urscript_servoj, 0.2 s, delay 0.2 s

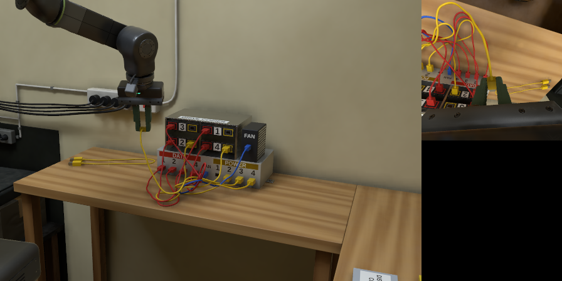R joints 30 23 86 12 59 -45, 471 -263 181, 26 5 -96, -18 98 0, 16. Torso joints 360. Camera -706 -683 494, 94 19 -27, 20 -98 2
servoj([0.5163, 0.4050, 1.5063, 0.2029, 1.0322, -0.7868])
rq_move(218)
set_torso([0.360])

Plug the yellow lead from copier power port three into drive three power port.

servoj([0.6027, 0.5150, 1.3624, 0.2292, 0.9342, -0.6111])
rq_move(255)
